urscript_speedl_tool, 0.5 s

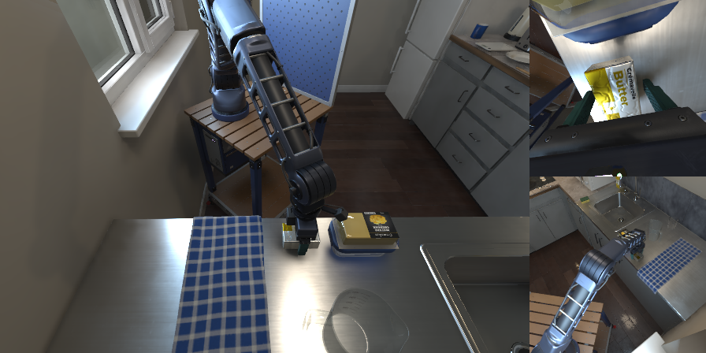R 101 598 339, 0 100 0, 0 0 -100, 86. Camera 619, 0 72 69, 100 0 0

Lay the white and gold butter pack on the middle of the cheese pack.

speedl(in_tool([0.000, 0.000, 0.000, 0.00, 0.00, -0.02]), a=5)
rq_move(79)
